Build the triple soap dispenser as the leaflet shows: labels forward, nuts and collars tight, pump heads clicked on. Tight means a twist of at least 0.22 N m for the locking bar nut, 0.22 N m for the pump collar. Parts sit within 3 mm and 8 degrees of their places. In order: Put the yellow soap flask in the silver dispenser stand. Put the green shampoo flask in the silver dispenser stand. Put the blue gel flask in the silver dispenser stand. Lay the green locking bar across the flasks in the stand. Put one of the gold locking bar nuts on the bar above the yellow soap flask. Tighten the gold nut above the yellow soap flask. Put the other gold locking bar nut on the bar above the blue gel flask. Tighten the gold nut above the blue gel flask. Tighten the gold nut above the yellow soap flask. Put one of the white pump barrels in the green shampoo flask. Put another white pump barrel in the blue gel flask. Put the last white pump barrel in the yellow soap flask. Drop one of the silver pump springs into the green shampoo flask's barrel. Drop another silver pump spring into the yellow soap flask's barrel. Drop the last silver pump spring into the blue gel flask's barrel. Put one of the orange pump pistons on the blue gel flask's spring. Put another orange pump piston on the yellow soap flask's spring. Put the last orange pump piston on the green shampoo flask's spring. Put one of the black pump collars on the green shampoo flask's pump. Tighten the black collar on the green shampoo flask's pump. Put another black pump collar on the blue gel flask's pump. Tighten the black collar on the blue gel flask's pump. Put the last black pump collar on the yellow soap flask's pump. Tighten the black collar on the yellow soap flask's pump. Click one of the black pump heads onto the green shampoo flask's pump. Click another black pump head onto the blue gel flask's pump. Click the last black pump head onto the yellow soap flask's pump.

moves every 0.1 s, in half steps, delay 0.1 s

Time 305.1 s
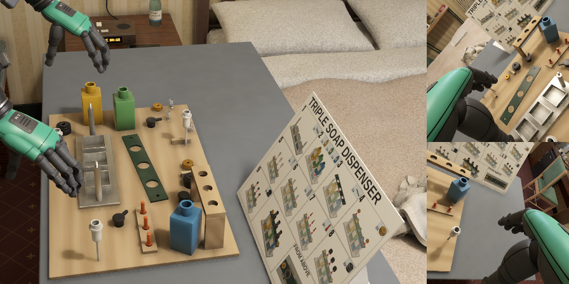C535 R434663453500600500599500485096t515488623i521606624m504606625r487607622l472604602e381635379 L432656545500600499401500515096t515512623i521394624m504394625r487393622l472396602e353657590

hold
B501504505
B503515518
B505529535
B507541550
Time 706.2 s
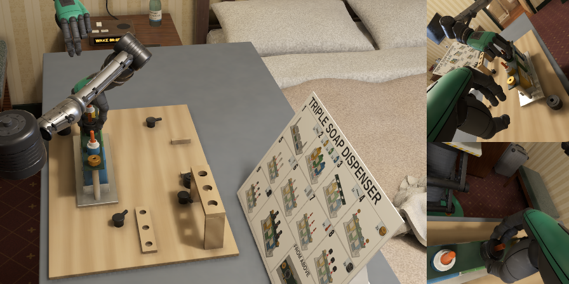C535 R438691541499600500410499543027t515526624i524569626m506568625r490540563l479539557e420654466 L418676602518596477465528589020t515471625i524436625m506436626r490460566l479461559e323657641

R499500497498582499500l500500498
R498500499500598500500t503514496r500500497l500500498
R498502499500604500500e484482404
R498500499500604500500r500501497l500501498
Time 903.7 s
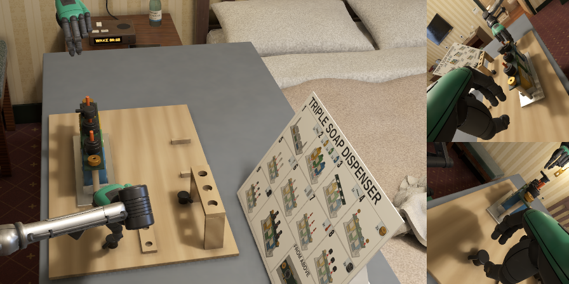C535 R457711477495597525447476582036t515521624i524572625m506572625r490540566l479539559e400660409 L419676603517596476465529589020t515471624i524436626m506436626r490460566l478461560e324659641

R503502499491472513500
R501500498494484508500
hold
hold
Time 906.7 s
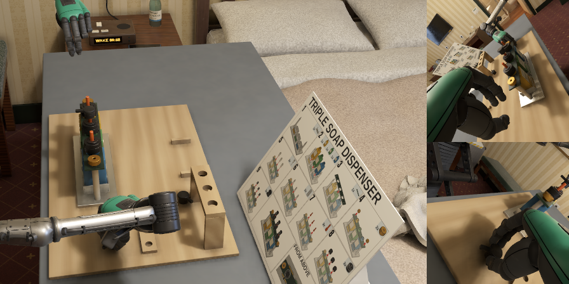C535 R457719476483597518435475571018t515530625i524562626m507564626r490540560l479539554e410664421 L418676603517596476465529589020t515471624i524436626m506436626r490460566l478461560e324659641

hold
Rr500501498l500501498
hold
hold
Rr499501499l500501499
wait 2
R500494500r500502499l500501500
R500488500
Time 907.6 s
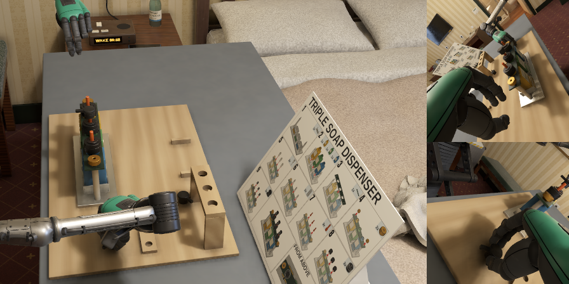C535 R457719476483597518435475571018t515530625i524562626m507564626r490541556l478541551e410664421 L418676603517596476465529589020t515471624i524436626m506436626r490460566l478461560e324659641

hold
R500496500
hold
hold
R499488502
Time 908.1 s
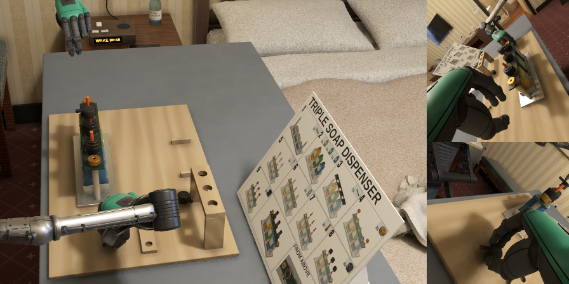C535 R457718476483597518435475571018t515530625i524562626m507564626r490543556l478542551e410664421 L418676603517596476465529589020t515471624i524436626m506436626r490460566l478461560e324659641

R497474505498502499500
R493456519500510500500e491476486
R488444532500516500500
R481430551500524500500
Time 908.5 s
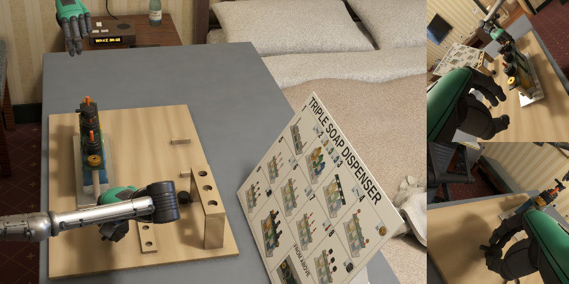C535 R456713478483597519437475573018t515530625i524562626m507564626r490543556l478542551e409661420 L419676603517596476465529589020t515471624i524436626m506436626r490460566l478461560e324659641

R476424564502532501500
R473422574502538501500t500510497
R470422579502540501500t500512496e478468477
R469424583504542502500t500513496i499494498m499493497
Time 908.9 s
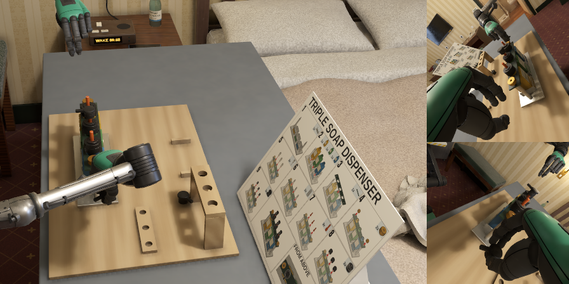C535 R452698491488597522454475585018t515530624i524562626m507564626r490543556l478542551e405656415 L418676603517596476465529589020t515471624i524436626m506436626r490460566l478461560e325659641

R469428586504544500500
R469438587504544500500t501513497
R469446587503542499500e493464501
R472462576503538499500e495462506 Le497494501
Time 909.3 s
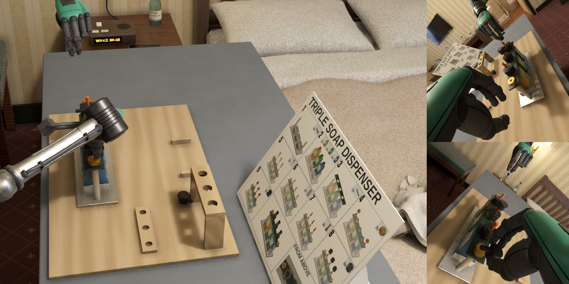C535 R446683509495596526482474595017t515531624i524561625m506564626r490543556l478542551e402650412 L418676603517596476465529589020t515471624i524436626m506436626r490460566l478461560e324659641

R478476561503530499500e496468507
R485494537503520499500
R494502520503510499500
R499502506
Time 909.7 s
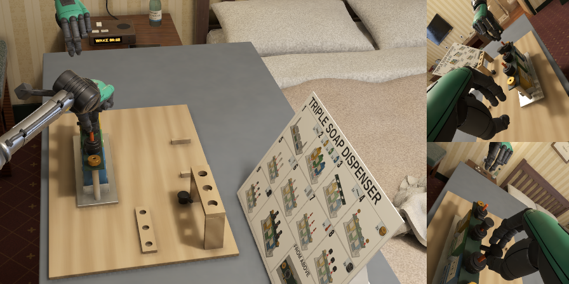C535 R441677522501596527503473596017t515531624i524561625m506564626r490543556l478542551e401643414 L418676603517596476465529589020t515471624i524436626m506436626r490460566l478461560e324659641

hold
R498500499500500500500
hold
R500502500
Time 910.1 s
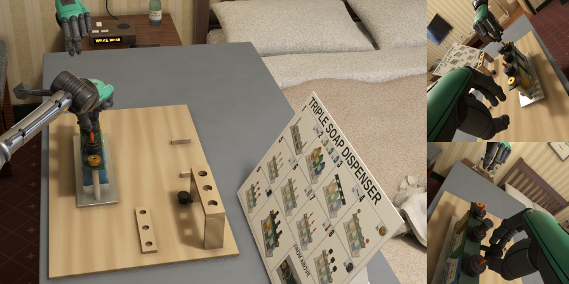C535 R441678523501596528505472596017t515531624i524561625m506564626r490543556l478542551e401643414 L418676603517596476465529589020t515471624i524436626m506436626r490460566l478461560e324659641

R498504499504502502500
R497506496508504502500
R497508496
R498508499
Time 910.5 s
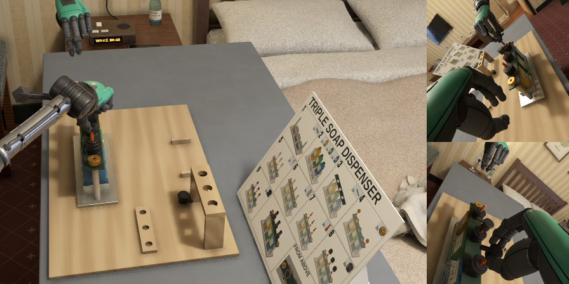C535 R441679523501595531507469595017t515531624i524561625m506564626r490543556l478542551e401644412 L419676603517596476465529589020t515471624i524436626m506436626r490460566l478461560e324659641

R499508502
R500508500
R500506500
hold
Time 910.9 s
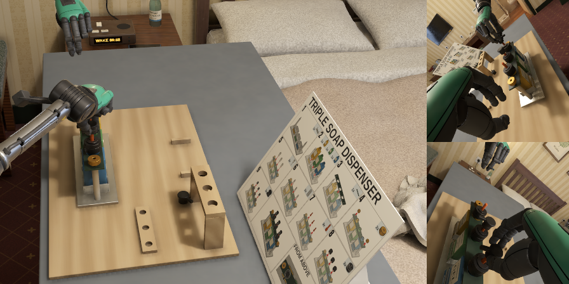C535 R441680523501595531507469595017t515531624i524562625m506564625r490543556l478542551e401645412 L418676603517596476465529589020t515471624i524436626m506436626r490460566l478461560e324659641

hold
R503504499504500505500t502515496i499493498m500492497
R503508499509500509500t502520493i498490497m500489496
R501510498i498490496
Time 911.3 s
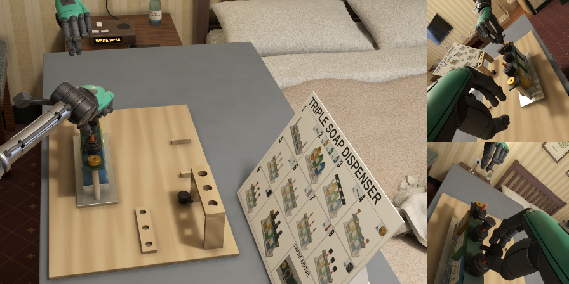C535 R441681523499594533507467594017t515531624i524562625m506564625r490543556l478542551e401646412 L418676603517596476465529589020t515471624i524436626m506436626r490460566l478461560e324659641

R501512498t502520493
R500512500499500502500i498489496m500488495
R500512500
R500512500
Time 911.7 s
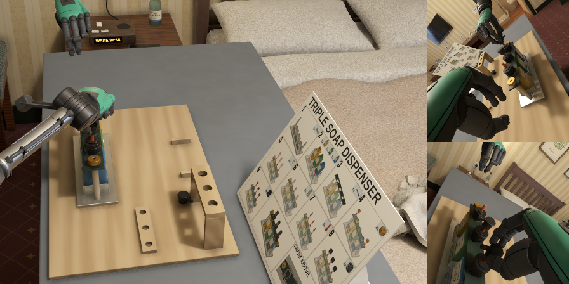C535 R441681523498594535508465593016t515532624i524562625m506565626r490543556l478542551e401648411 L418676602517596476465529589020t515471624i524436626m506436626r490460566l478461560e324659641

hold
hold
R500514500499498502500
R500518500
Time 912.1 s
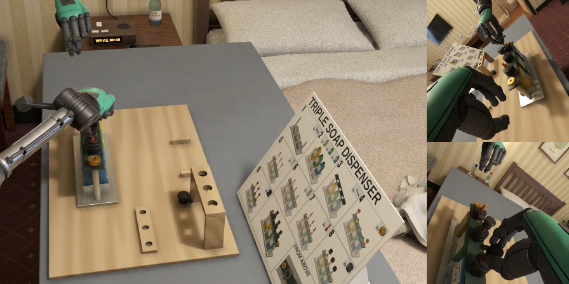C535 R441681523498593535508465593016t515532624i524562625m506565625r490543556l478542551e401648411 L418676602517596476465529589020t515471624i524436626m506436626r490460566l478461560e324659641

R500520500
R500520500
hold
R500514500
R502512501
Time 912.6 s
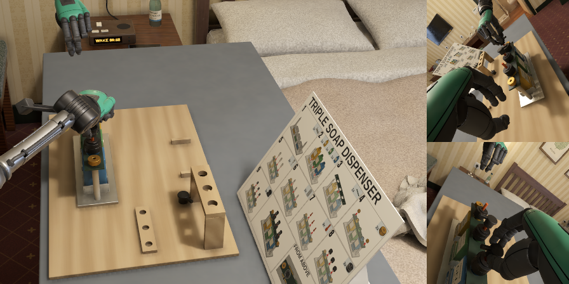C535 R441683523497593536508465593016t515532624i524562625m506565625r490543556l478542551e401649411 L418676602517596476465529589020t515471624i524436626m506436626r490460566l478461560e324659641

R502508501
hold
hold
hold
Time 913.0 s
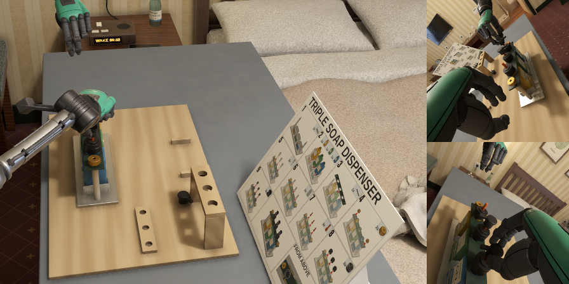C535 R441682523497593535508465593016t515532624i524562625m506565625r490543556l478542551e401649411 L418676602517596476465529589020t515471624i524436626m506436626r490460566l478461560e324659641

R500500500500500500500
hold
hold
hold
hold
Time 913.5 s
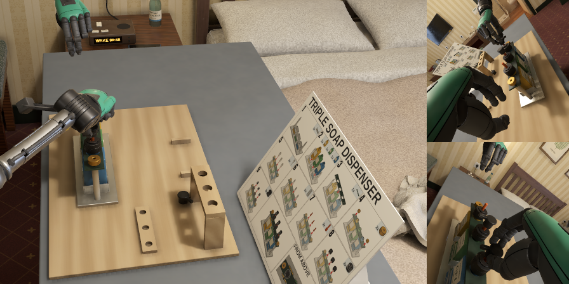C535 R441682523497593535508465593016t515532624i524562625m506565625r490543556l478542551e401649411 L418676603517596476465529589020t515471624i524436626m506436626r490460566l478461560e324659641

R500500500
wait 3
Rt500515495i499491497m500490496
Rt500506499i500497499m500496499
Rt500499500i500501500m500501500
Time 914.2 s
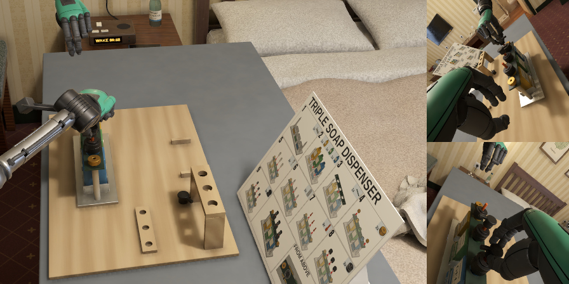C535 R441682523497594535508465593017t515532624i524562625m506565625r490543556l478542551e401649411 L418676603517596476465529589020t515471624i524436626m506436626r490460566l478461560e324659641

Ri499502500
Rt500499500i499502500m500502500
Rt500498500i500502500m500502500
Rt500495500i500505500m500505500r500500501l500500501
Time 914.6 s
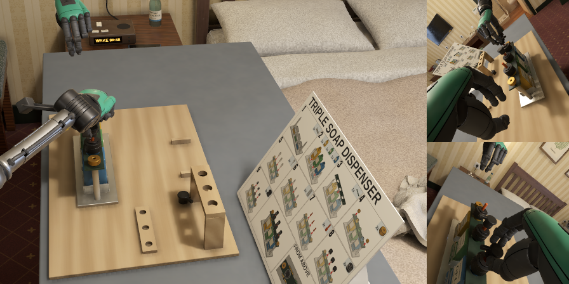C535 R441682523497594535508465593021t515530624i523564625m506567626r490543556l478542551e401649411 L418676603517596476465529589020t515471624i524436626m506436626r490460566l478461560e324659641

Rt500493500i500506500m500505500r500498504l500498504
Rt500495500m500503500r500499503l500499503
Rm501500500r500498506l501498505
Rm500499500l501500503
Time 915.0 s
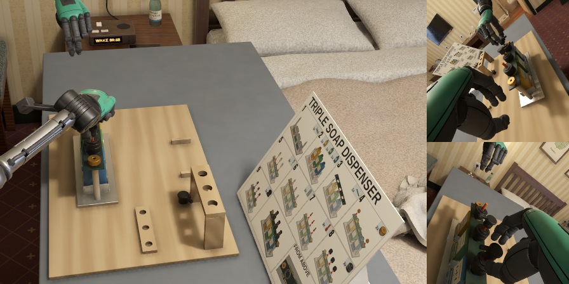C535 R441682523497594535508465593033t515523624i523570625m506572626r490541559l478540554e401649411 L418676603517596476465529589020t515471624i524436626m506436626r490460566l478461560e324659641

Rr500500504l500500503
Rr500500502l500500502
Rr500500502
Rr500500502
R500498500l501500501
R500490500499500502500r500500501
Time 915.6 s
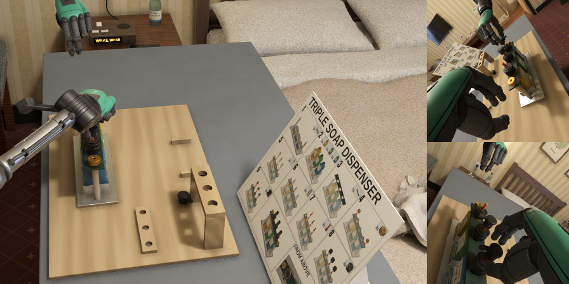C535 R441682523497593535508465593033t515523624i523571625m506571626r490540565l478540558e401649411 L418676603517596476465529589020t515471624i524436626m506436626r490460566l478461560e324659641

R500482500
R500472500
R500468500
R500478500
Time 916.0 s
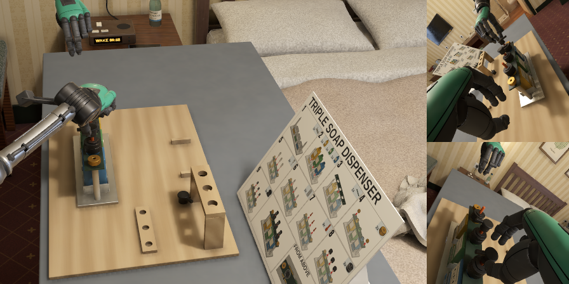C535 R441678523496594535508465593033t515523624i523571625m506571626r490540566l479540559e401648412 L419676603517596476465529589020t515471624i524436626m506436626r490460566l478461560e324659641

hold
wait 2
Rt500499500i500502500m500500499
R498498499t500493501i499509502m500493497
Rt500481502i496522502m499481480
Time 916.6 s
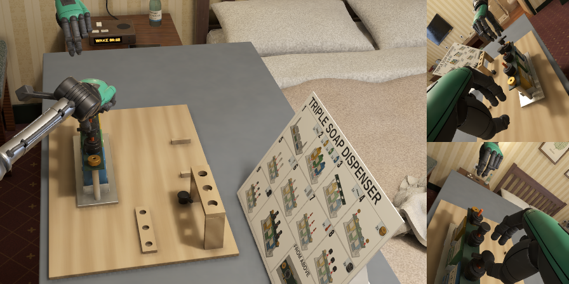C535 R441676523496594535508465593033t515523624i523571625m506571625r490540566l479540559e401647412 L419676603517596476465529589020t515471624i524436626m506436626r490460566l478461560e324659641

Rt500471500i494527499m500474462
R500500500t500473497i494524496m501482457
Ri495513497m501494472
Rm500499490
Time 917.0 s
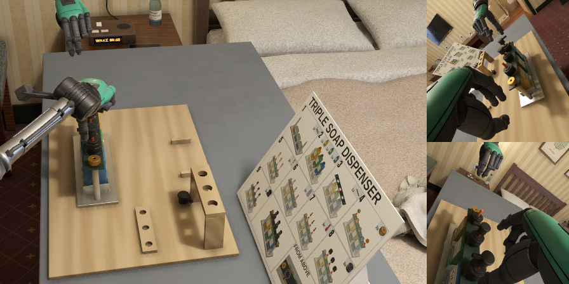C535 R441676523496594535508465593062t515495625i518600626m506544587r490540566l479540559e401647412 L418676603517596476465529589020t515471624i524436626m506436626r490460566l478461560e324659641

Rm500500496
Rt501499500
Ri500502499
R500500500t500507502i500498501
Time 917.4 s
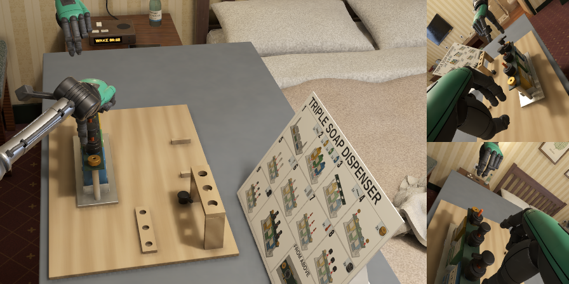C535 R441676523496594535508465593071t515487623i515603624m506543574r490540566l479540559e401647412 L418676603517596476465529589020t515471624i524436626m506436626r490460566l478461560e324659641

R505506498497500496500t500512502i500493501
R515516497494502490500t500511501i500488500
R529530492489504483500t500511500i500488500
R543544491486506475500t500509500i500490500
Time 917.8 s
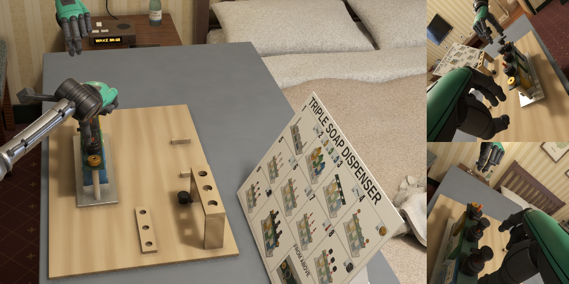C535 R444679522501595532507468594053t515500625i515592626m506543574r490540566l479540559e401647412 L418676603517596476465529589020t515471624i524436626m506436626r490460566l478461560e324659641

R556558488482508468500t500510500i500489500e503488508
R565568484479510462500t500511500i500489500
R567572483478510459500t500509500i500489500
R569574484478510459500t500509500i500495500
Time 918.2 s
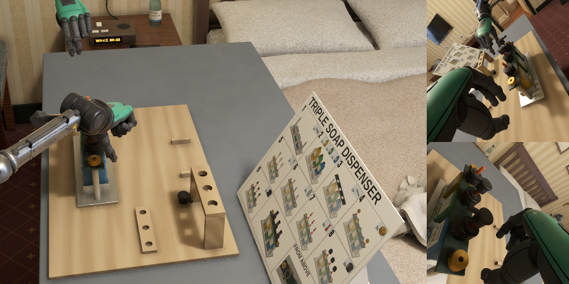C535 R457692518525595518507480598034t515512625i515578626m506543574r490540566l479540559e402645414 L418676603517596476465529589020t515471624i524436626m506436626r490460566l478461560e324659641

R570574482476510459500t500509500i500495500
R569574484476510459500t500499500e519486532
R564568486479510462500t500505498i501488498m500500499r500500499l500500499e522496532
R553556489483508467500t500504500i500497500m500501500r500499500l500499500e520514526 Le500500500
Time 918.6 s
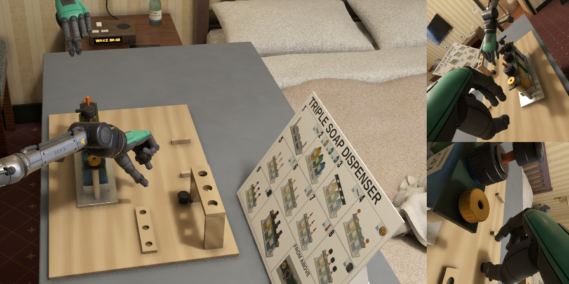C535 R473707514552586500510494599024t515519625i515572626m506543574r490540566l479540559e406643420 L418676603517596476465529589020t515471624i524436626m506436626r490460566l478461560e324659641

R539542491488506476500t500508499i500495499r500500499
R526528493493504483500t500499501i499503501m500500501r500500501l500500501
R513512496496502491500t500499500
Rt500499500
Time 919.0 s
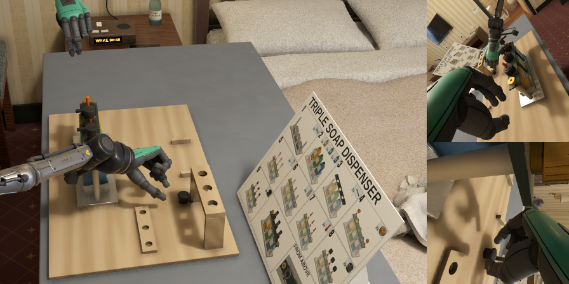C535 R481715512564576492513500599018t515523624i515568625m506544574r490540566l479539559e409647423 L419676603517596476465529589020t515471624i524436626m506436626r490460566l478461560e324659641

Ri500501500
hold
R500500500t500501500i500499500
R506504501
R513508502t500501500
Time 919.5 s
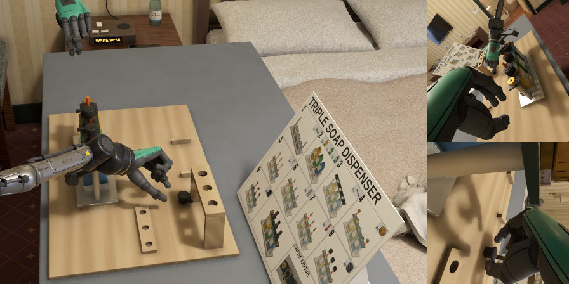C535 R481715512565576491513501599018t515524624i515570626m506543574r490540566l479539560e410648424 L418676603517596476465529589020t515471624i524436626m506436626r490460566l478461560e324659641

R522516505
R529520506
R531520505501500498500
R528518503
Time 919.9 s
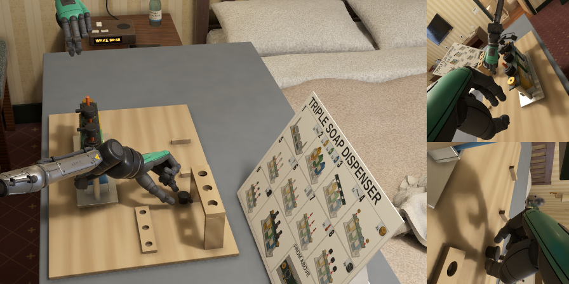C535 R486719513565576491513501599017t515524624i515569626m506543574r490540566l479539560e412649427 L419676603517596476465529589020t515471624i524436626m506436626r490460566l478461560e324659641

R521514504
R513510502
hold
hold
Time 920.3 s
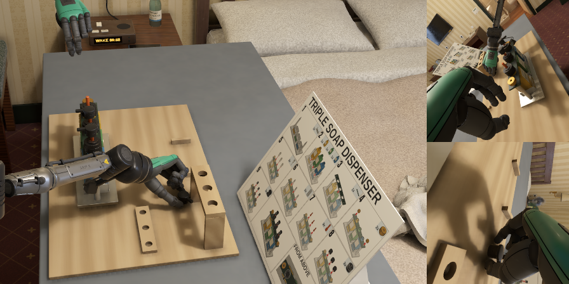C535 R490721514565575491513500599017t515524624i515569626m506543574r490540566l479539560e414651430 L418676603517596476465529589020t515471624i524436626m506436626r490460566l478461560e324659641

Rt500502500i500497500
R501502498t500504500i500494500
hold
Rt500504500i500493499
Rt500504500i501492499
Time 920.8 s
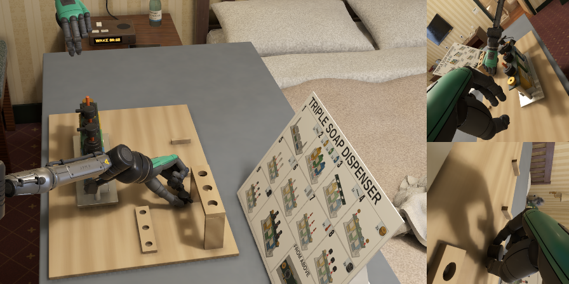C535 R490721514565575492513500599012t515527624i515565626m506543574r490540566l479539560e414651430 L418676603517596476465529589020t515471624i524436626m506436626r490460566l478461560e324659641

Rt500504500
Rt501500500i500497499
Rt501504499i501494498m500500499r500500499l500500499
Rt501507498i501491497m500500497r500500497l501500497
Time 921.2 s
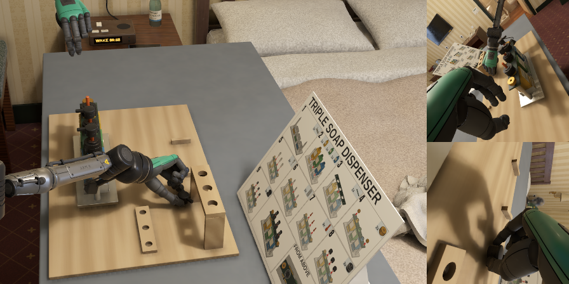C535 R490721514565575492513500599009t515529625i515563626m506543574r490540566l479539560e414651430 L418676603517596476465529589020t515471624i524436626m506436626r490460566l478461560e324659641

Ri501492498
Rt501507498i501492498m500500497r500500497l501500497
Rm500500497r500500497
Rm500500497r500500497l500500498
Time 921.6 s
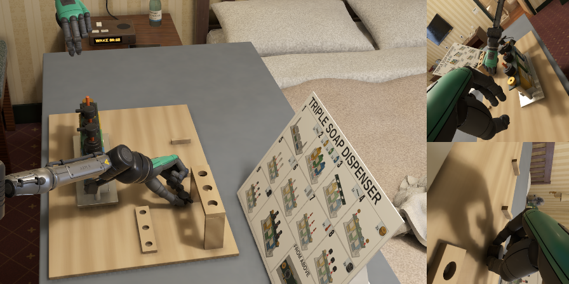C535 R490721514565575491513500599008t515530624i515562626m506544571r490540563l479539556e414651430 L418676603517596476465529589020t515471624i524436626m506436626r490460566l478461560e324659641

hold
Rm500500497r500500497l500501498
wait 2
R496498498m500501498r500501499l500501499
R492494498
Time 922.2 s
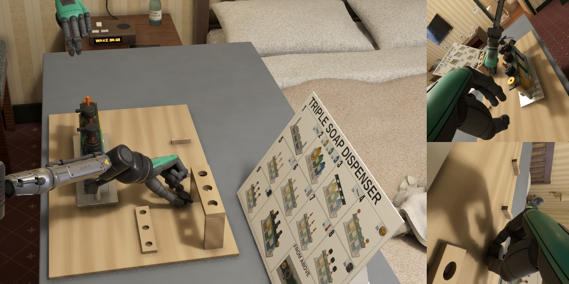C535 R490721514565575491513500599008t515530624i515562626m506544566r490540559l479540553e414651430 L418676603517596476465529589020t515471624i524436626m506436626r490460566l478461560e324659641

R481486497t501505499i501493498r499501499
R472476497t501504500i501495499r499501500
R466470496m500499501r500501501l500499501e487480482
R466468496t500505499m500499502e485478481
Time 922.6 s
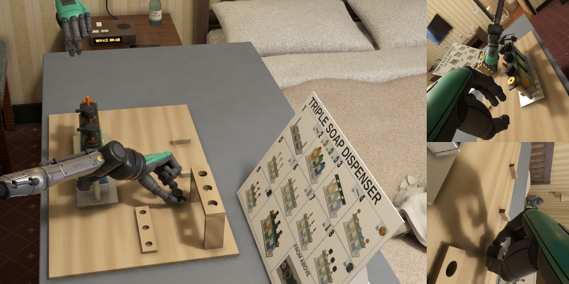C535 R486718513565575491513500599009t515529625i516562626m507545565r490541558l478541553e412650427 L419676603517596476465529589020t515471624i524436626m506436626r490460566l478461560e324659641

R477472497r500500502l501499502
R489478499
R496490498
hold
